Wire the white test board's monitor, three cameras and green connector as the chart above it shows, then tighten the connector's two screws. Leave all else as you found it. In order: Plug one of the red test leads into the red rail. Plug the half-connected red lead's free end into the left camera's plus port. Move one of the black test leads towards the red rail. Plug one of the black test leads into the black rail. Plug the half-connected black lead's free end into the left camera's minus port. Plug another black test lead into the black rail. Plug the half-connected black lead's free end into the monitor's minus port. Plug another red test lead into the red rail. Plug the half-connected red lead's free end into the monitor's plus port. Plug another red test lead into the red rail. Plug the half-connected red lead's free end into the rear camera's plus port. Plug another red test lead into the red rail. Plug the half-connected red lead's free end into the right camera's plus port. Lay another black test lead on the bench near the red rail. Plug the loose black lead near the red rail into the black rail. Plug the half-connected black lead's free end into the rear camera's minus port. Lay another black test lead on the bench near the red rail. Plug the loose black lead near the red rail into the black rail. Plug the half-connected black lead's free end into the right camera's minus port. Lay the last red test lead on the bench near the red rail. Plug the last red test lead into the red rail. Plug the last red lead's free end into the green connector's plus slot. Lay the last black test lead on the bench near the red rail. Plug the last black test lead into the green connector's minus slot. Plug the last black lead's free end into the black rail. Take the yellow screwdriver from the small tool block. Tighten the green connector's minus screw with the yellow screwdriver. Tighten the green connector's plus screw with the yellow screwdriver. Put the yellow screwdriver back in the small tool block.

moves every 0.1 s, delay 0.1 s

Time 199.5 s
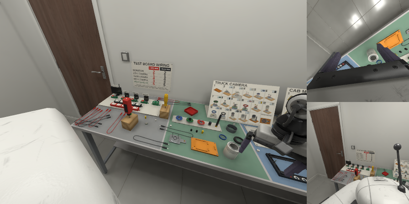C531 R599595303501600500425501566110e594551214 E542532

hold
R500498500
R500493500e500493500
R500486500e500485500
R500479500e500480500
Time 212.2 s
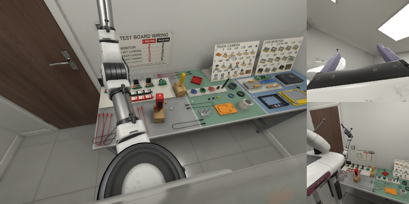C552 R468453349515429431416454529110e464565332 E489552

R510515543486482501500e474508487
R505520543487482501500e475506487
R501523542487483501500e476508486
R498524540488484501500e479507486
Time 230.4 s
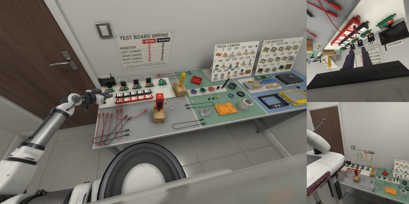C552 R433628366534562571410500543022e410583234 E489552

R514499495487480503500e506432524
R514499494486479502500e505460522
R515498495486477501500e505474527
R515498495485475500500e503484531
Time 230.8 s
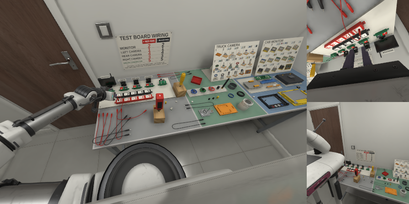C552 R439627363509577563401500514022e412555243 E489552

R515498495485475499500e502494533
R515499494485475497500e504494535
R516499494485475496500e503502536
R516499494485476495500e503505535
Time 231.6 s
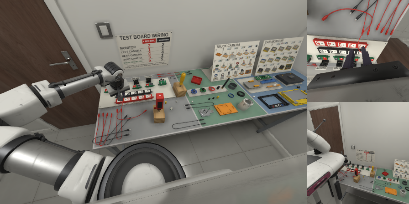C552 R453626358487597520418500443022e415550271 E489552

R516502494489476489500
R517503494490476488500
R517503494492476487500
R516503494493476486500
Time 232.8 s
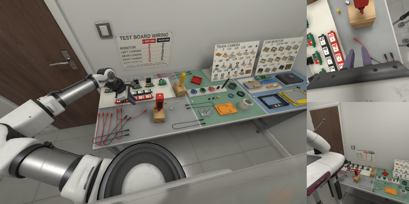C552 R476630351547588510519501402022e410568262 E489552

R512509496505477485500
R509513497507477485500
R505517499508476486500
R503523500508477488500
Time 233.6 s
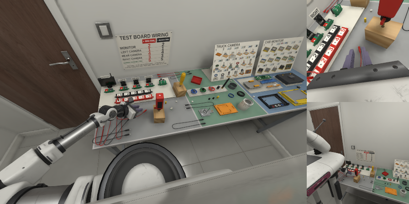C552 R481645349553563557573500431022e410583239 E489552

hold
R500502500
hold
hold
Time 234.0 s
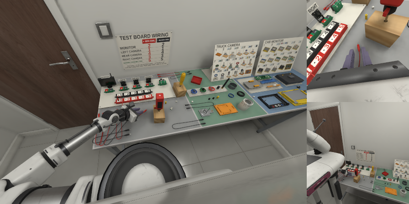C552 R481650349553561558574500432022e410586239 E489552

R504505506500499500500
R510510511
R513514515
R513517516e506536514
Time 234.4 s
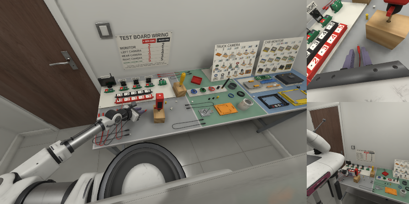C552 R484653352553561559574500433022e410588243 E489552

R510517511e509544502
R505515506e510537496
R502510502e508525494
R501506500e506517494
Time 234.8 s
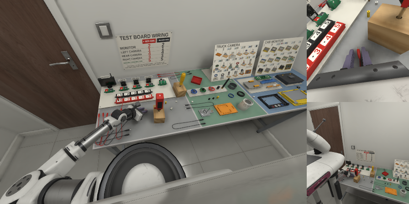C552 R487661357553561559574500433022e413603246 E489552

R500504500e505513495
R500504500e505512497
Re503507497
hold
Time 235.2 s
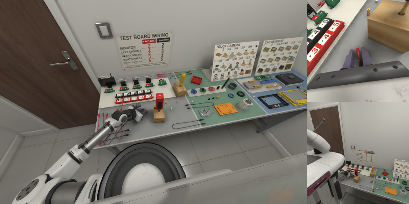C552 R487662357553561559574500433022e415610244 E489552

hold
hold
R500501500500500501478
hold
R500500500
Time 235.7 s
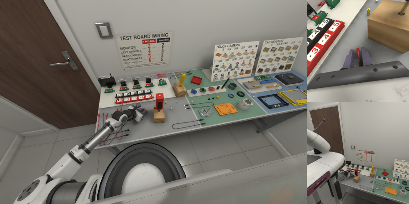C552 R487662357553561559574501433022e416611243 E489552

hold
hold
hold
hold
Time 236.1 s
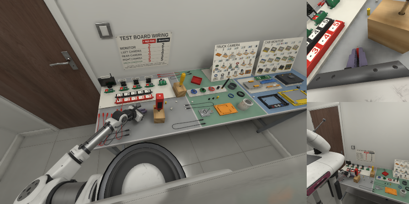C552 R487662357552562559574501433008e416611243 E489552

hold
R500488500499501500500
R499474500498503501500
R498462500495508505500
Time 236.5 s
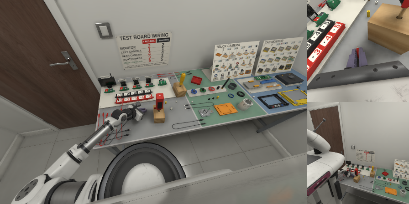C552 R487659357553562558574500432008e415609243 E489552

R497456502491513510500
R493461507489518514500
R486470514489521515500
R480479521489521516500
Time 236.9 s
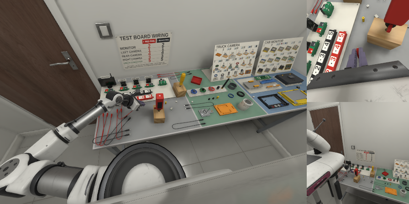C552 R485641359552577537557501418008e410591256 E489552

R475486525491521518500
R473489527493521519500
R472489527494521520500e518468550
R472490527495521521500e521468546
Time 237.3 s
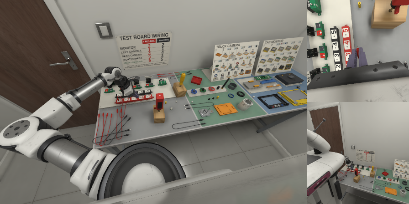C552 R473634371534594508523500403008e416573284 E489552

R472492528497521521500e522473540
R471494528499521521500e522480535
R470495528501521521500e520483528
R470498528503521521500e518486523
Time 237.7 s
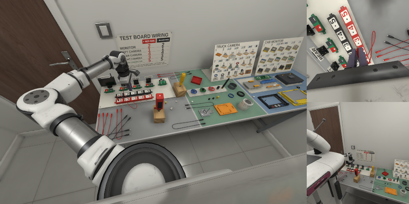C552 R463630381509600499495500400008e423565296 E489552

R470501528504522521500e516487518
R470503528506522520500e512491513
R470504529508522519500e508494509
R470504530509521519500
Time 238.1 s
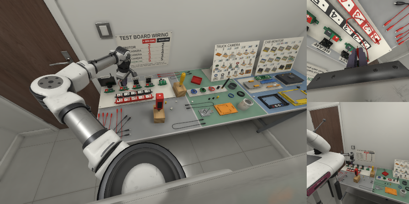C552 R450630394481598508463500407008e430560305 E489552

R471505529511521518500
R474508527513522517500
R477514523513522516500
R485526514511517512500e492511493
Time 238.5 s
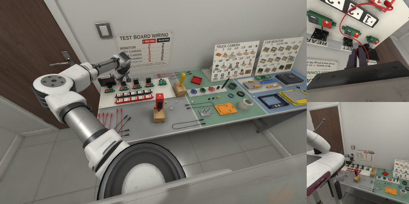C552 R439632406462587532436500424008e430560306 E489552

R495537504508512507500e493515495
R500535500505507504500e495516497
R501527499e498516501
R501515499e500509502
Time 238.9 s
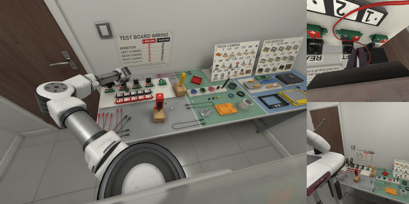C552 R436646408459579546425500434008e428565304 E489552

hold
hold
hold
R501503500
R501505500
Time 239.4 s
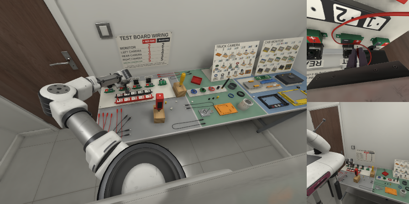C552 R436648408459579546425500434008e428567304 E489552

R501506501
R501505501
R500504500
R500504500
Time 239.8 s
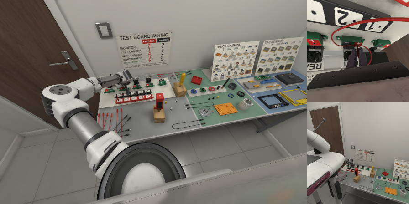C552 R436650409459579546425500434008e428569305 E489552

R500504500
hold
hold
R500504500
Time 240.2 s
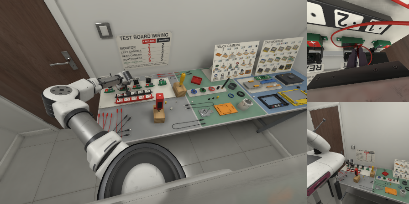C552 R436651409459579546425500434008e428570305 E489552

R500505500
R500507500
R500508500
R500508500
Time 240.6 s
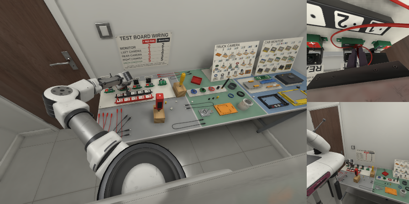C552 R436652409459578547425500434008e428570305 E489552

R500509500
R500510500
R500511500
hold
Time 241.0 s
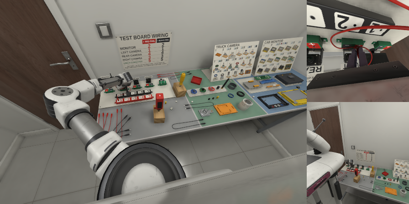C552 R436653409459578547425500434008e428571305 E489552

hold
R500506500
R500502500
R500498500e501495501
hold
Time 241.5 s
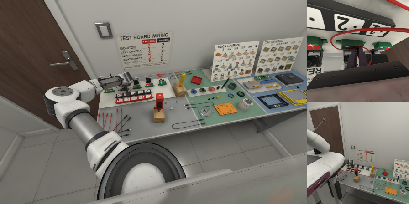C552 R436653409459579546425500434008e428571305 E489552

hold
R500498500500500500511
R500499500
hold
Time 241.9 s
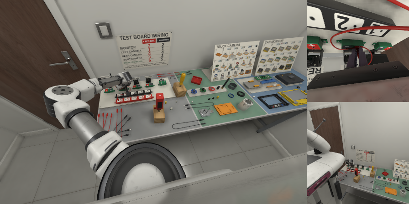C552 R436653408460579546425500434008e428570305 E489552

hold
hold
hold
hold
hold
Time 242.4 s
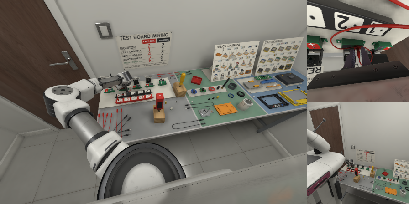C552 R436653408459579546425500434019e428570305 E489552

R504490495
R508478491
R509464489e496474489
R509454488500501500497e497467487
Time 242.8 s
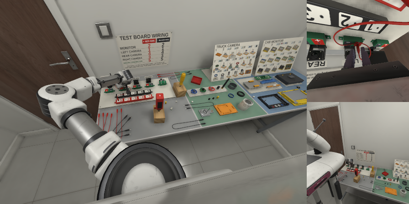C552 R439646406460579546425500434019e427567304 E489552

R506451485499503499500e495466481
R502456479498505498500e491469473
R499472464495511496500
R498488448492517495500e474496445
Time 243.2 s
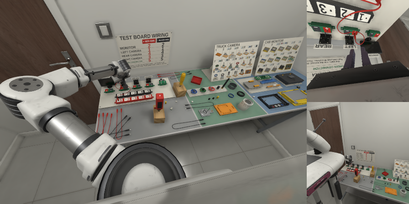C552 R441627397464581547421500439016e425553295 E489552

R497496441491519495500e473503437
R496497440491520495500e481498438
R497497441491520495500e488493439
R498498440490520496500e493494443
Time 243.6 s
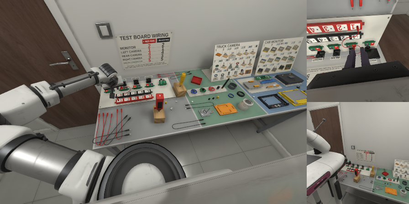C552 R440624372483588543407499464016e415551270 E489552

R497500440490520497500e497497446
R497501440490520498500e500499448
R497503440489520499500e502501451
R497505440489520500500e505502454
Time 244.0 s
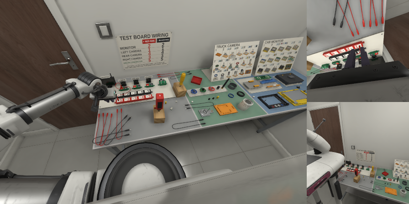C552 R439624346497594533400499494016e413549245 E489552

R497507440490520500500e508502456
R497507440490520501500e510501457
R497507440489520502500e512499460
R497509442489520502500e514497463
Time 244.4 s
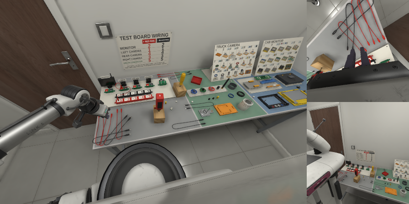C552 R437627320503598518403499524016e417549225 E489552

R498517447490520503500e512500470
R498526455491519504500e508503480
R499537474493515503500e497511498
R500544491495510502500e488519513
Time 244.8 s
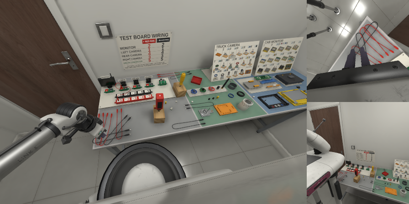C552 R436636299501600503413500550016e422549212 E489552

R500538499e489517515
R500526500499501501500e493513509
R500512500
R500504500
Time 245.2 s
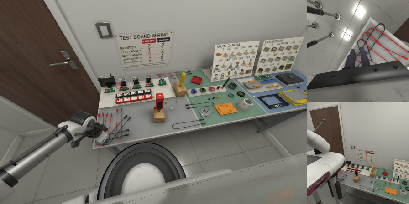C552 R436650298500600500417500556016e417557217 E489552

hold
hold
R501511500
R501523500
